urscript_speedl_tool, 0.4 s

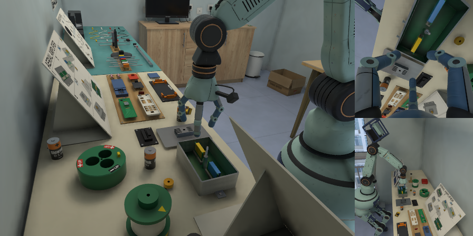R 83 353 560, 3 100 -1, -94 3 -33, 73, tips 0 -38 147, 33 19 146, -51 26 147. Base. Camera 1287, 3 51 86, 100 -6 0

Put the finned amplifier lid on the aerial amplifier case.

speedl(in_tool([-0.208, -0.017, 0.001, -0.06, -0.04, -0.03]), a=5)
rq_move(145)
set_thumb([0.000, 0.000, 0.000])
set_index([0.000, 0.000, 0.000])
set_middle([0.007, -0.002, -0.002])
set_base([-0.001, 0.001, 0.001])
